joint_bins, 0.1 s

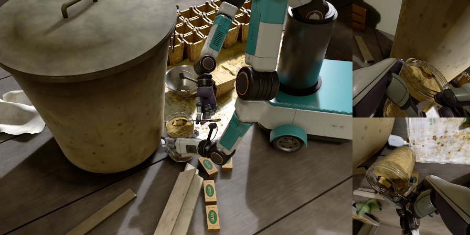R joints 49 3 -87 63 78 -23 124, 344 270 198, -6 100 -2, -16 -3 -99, 0, tips 15 41 121, 24 53 121, 6 55 122, -8 29 64, -17 31 56. L joints 25 36 -58 42 40 54 81, 419 291 126, 43 -80 -43, -88 -47 0, 93, tips 11 16 118, 22 -114 112, 4 -102 123, -12 -97 119, -28 -112 91. Torso joints 6. Camera 182 1193 1204, 18 -67 -72, -98 -22 -4

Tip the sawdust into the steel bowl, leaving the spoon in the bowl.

127 130 128 134 107 132 139 0 128 128 128 128 128 128 128 128 128 128 128 128 128 128 128 128 128 128 128 128 128 128 255 128 128 128 128 128 128 128 128 128 128 128 128 128 128 128 128
